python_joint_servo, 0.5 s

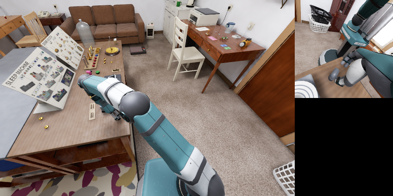R joints -57 52 59 108 -164, 357 419 78, 12 -12 -99, -71 -70 0, 44, tips 15 17 124, 24 76 125, 6 76 125. Torso joints 485. Base. Head 7 50. Camera 17 182 653, 64 8 -76, 12 -99 0
arm.servo_j([-1.000, 0.902, 1.026, 1.880, -2.865])
arm.gripper.move(0.044)
arm.move_thumb(0.015, 0.017, 0.124)
arm.move_index(0.024, 0.076, 0.125)
arm.move_middle(0.006, 0.076, 0.125)
torso.move(0.485)
base.move(0.000, 0.000, 0.000)
head.move(0.118, 0.865)

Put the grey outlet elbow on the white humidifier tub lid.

arm.servo_j([-0.991, 0.917, 1.074, 1.818, -2.844])
arm.gripper.move(0.045)
arm.move_index(0.024, 0.076, 0.126)
head.move(0.120, 0.865)
